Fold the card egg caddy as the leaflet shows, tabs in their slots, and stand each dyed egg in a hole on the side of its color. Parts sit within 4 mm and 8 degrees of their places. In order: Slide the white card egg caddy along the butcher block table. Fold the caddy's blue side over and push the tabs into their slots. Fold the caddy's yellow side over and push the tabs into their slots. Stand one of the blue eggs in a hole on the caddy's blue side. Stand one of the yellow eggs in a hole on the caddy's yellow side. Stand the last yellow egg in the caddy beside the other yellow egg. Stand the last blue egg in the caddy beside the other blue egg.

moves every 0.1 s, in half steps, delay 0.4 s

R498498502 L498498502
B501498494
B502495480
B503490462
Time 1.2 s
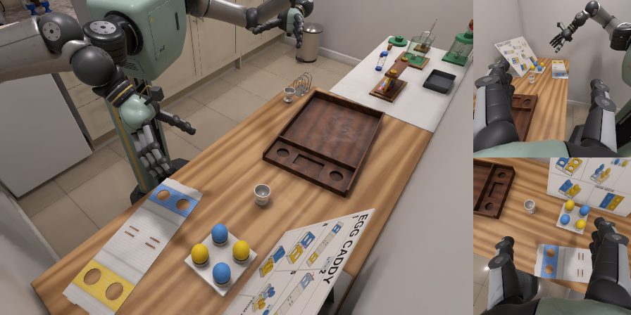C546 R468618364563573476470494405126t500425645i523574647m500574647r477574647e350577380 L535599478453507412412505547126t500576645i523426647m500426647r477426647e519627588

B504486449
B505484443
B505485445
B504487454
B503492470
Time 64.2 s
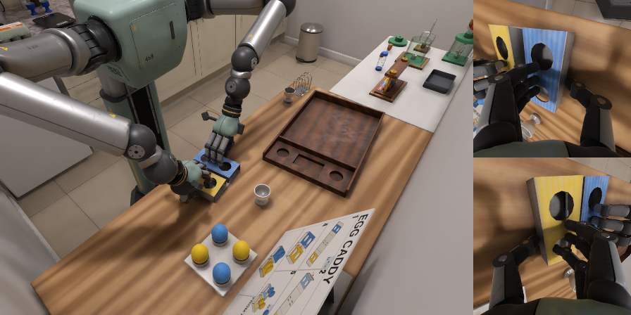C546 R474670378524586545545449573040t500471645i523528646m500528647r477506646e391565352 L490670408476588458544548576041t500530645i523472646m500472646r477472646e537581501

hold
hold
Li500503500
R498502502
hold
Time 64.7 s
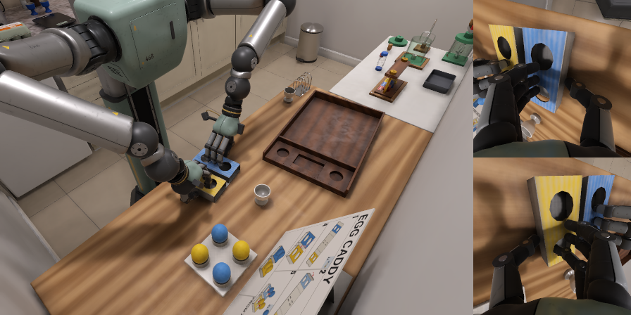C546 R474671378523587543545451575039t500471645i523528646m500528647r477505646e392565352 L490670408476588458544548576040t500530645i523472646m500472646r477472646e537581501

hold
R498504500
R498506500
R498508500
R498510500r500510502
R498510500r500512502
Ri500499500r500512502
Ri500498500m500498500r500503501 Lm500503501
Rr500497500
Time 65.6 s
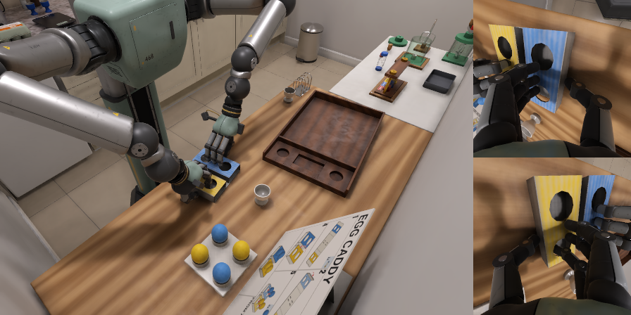C546 R474671378523587543545451575041t500471645i523528646m500529647r477504645e393565352 L490670408476588458544548576040t500530645i523472646m500472646r477472646e537581501

Rr500494499 Li500502501
Lm500502500
Rr500498499 Lt500501500i500500501m500501500r500498500
Ri500499500m500499500r500501500 Lt500505500i500496500m500496500r500495500
Ri500501500m500501500r500503501 Lt500507500i500493500m500493500r500493500
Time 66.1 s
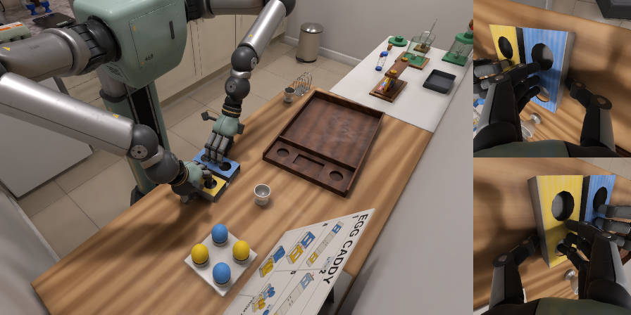C546 R474671378523587544545450574043t500471645i523529646m500531647r477514648e393565352 L489670408476588458544548576040t500530645i523472647m500472647r477472646e537581501

Rt500499500r500504501 Li500492500m500492500
Rt500498500i500502500m500501500 Li500492500m500492500
Rm500502500r500503500 Li500492500m500492500
Rt500495500i500504500m500504500r500504500 Lt500504500m500497500
R499504504t500490500i500508500m500508500r500508499 Li500499500m500501500
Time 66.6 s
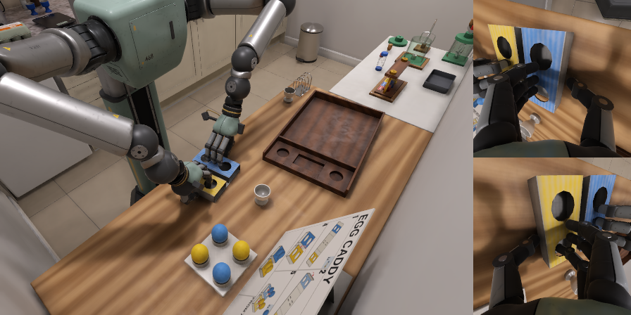C546 R474672378523587544545450574043t500471645i523530646m500531646r477512647e393565352 L490671408476588458544548576046t500534645i523470646m500470646r477467646e537581502

Rt500487501i500510501m500509501r500511500 Lt500504501i500502500
R498504502498500500500t500486501i500505501m500504501r500512500
Rt500485501i500500501m500499500r500512500 Lt500505501
Rt500484501i500497500r500510499
R496500499t500483502i500496500m500496500 L498500502t500506501
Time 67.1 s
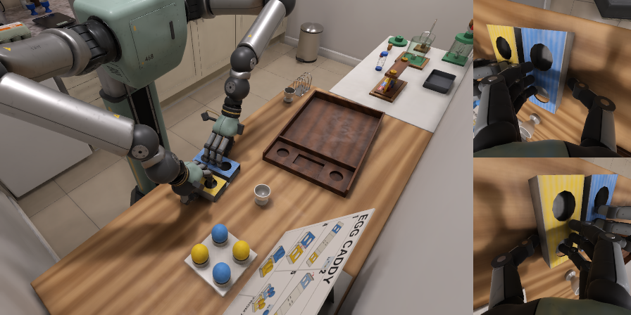C546 R474672378523587543545451575050t500469644i523536646m500537646r477519647e393565352 L490671408477588459544547577053t500535644i523463646m500464647r477465646e536581501

R496476499t500483502 L499474504
R496448501t500484501m500497500r500502500 L499442504t500506501e497462510
R499426504t500496500 L501416508500500500500t500501500e496446517
R499416504498502500500t500507500i500499500 L508412517t500498500e497448525
R503420492492506499500t500511500 L527428539t500497500e507460550
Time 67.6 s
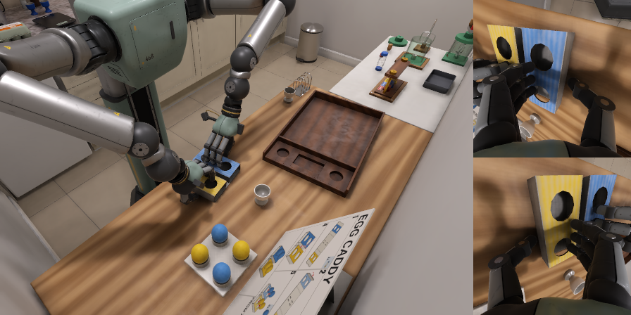C546 R474671378523587543545451575057t500462645i523537647m500537647r477534646e393565352 L490670408477588459544547577054t500537645i523464646m500465647r477465646e536581501

R509434479485512496500 L546452560e516476575
R516460468481518494500 L558474575e520492588
R519480459475520495500 L564490584e519502596
R518494457473522494500 L564500584e513506595
R519498459473522494500 L559502577e507508586
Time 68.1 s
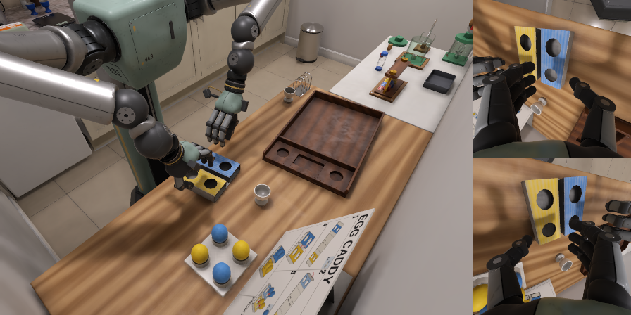C546 R475651376526589538547454575059t500459645i523535647m500535647r477535647e385558355 L494650414477588459544547577056t500538645i523465646m500465647r477465646e537568509

R519500459475522493500 L542500559e502506562
R518500457475522493500 L525498537
R518500457473522494500 L513500519
R518500457473522494500
R518500457475522493500
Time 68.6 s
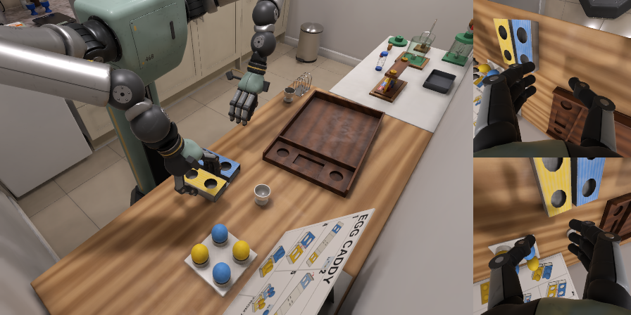C546 R480648364536593511560468574055t500462645i523535647m500535647r477535647e383554357 L510648435476588459544547576055t500537645i523465646m500465647r477465646e540568535

R518502457475522493500
R520508455477520493500
R522514455479518495500
R517518463487510496500
R511516476
